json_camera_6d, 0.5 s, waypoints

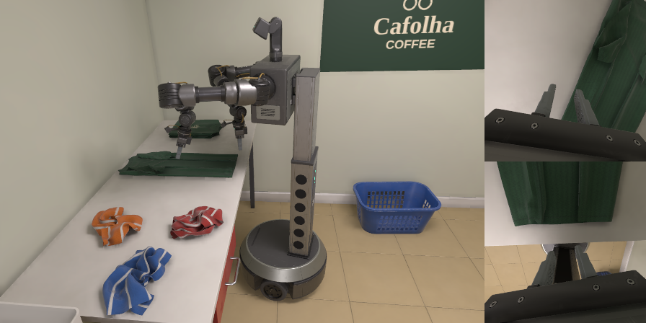R -13 -86 1895, 5 88 46, -7 -46 88, 36. L -335 -35 1754, -30 86 41, -7 -45 89, 35. Base. Camera 1723, -4 -89 -46
{"right": {"position": [-0.013, -0.086, 1.895], "rotation": [-0.996, 0.076, -0.042, -0.073, -0.461, 0.884], "gripper": 0.036}, "left": {"position": [-0.335, -0.035, 1.754], "rotation": [-0.953, -0.232, -0.197, -0.074, -0.452, 0.889], "gripper": 0.035}, "base": [0.000, 0.000, 0.000]}

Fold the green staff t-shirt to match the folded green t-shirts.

{"right": {"position": [-0.014, -0.086, 1.896], "rotation": [-0.996, 0.077, -0.042, -0.073, -0.460, 0.885], "gripper": 0.036}, "left": {"position": [-0.335, -0.035, 1.755], "rotation": [-0.953, -0.232, -0.196, -0.074, -0.451, 0.889], "gripper": 0.035}, "base": [-0.132, -0.008, 0.128]}
